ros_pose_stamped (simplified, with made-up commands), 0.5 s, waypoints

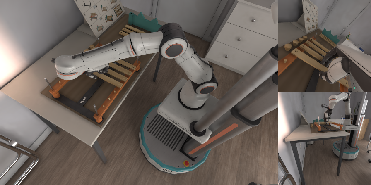R 564 280 876, 4 -15 -99, 15 -98 16, 28, tips 21 43 177, 34 91 179, 9 92 178, -14 60 80, -31 59 72. Base. Camera 60 635 1617, 27 -46 -84, -79 -61 8
pose: {position: {x: 0.5643, y: 0.2796, z: 0.8764}, orientation: {x: 0.994, y: 0.075, z: 0.013, w: 0.077}}
gripper: {position: 0.0276}
thumb: {thumb_x: 0.0208, thumb_y: 0.0426, thumb_z: 0.1768}
index: {index_x: 0.0338, index_y: 0.0913, index_z: 0.1786}
middle: {middle_x: 0.0088, middle_y: 0.0917, middle_z: 0.1782}
ring: {ring_x: -0.0138, ring_y: 0.0602, ring_z: 0.0798}
little: {little_x: -0.0310, little_y: 0.0591, little_z: 0.0722}
base: {forward: 0.0000, left: 0.0000, turn_left: 0.000}

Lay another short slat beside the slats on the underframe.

pose: {position: {x: 0.5644, y: 0.2787, z: 0.8873}, orientation: {x: 0.994, y: 0.076, z: 0.013, w: 0.077}}
gripper: {position: 0.0337}
thumb: {thumb_x: 0.0216, thumb_y: 0.0392, thumb_z: 0.1768}
index: {index_x: 0.0338, index_y: 0.0948, index_z: 0.1786}
middle: {middle_x: 0.0089, middle_y: 0.0940, middle_z: 0.1781}
ring: {ring_x: -0.0137, ring_y: 0.0571, ring_z: 0.0907}
little: {little_x: -0.0303, little_y: 0.0565, little_z: 0.0818}
base: {forward: 0.0000, left: 0.0001, turn_left: 0.000}
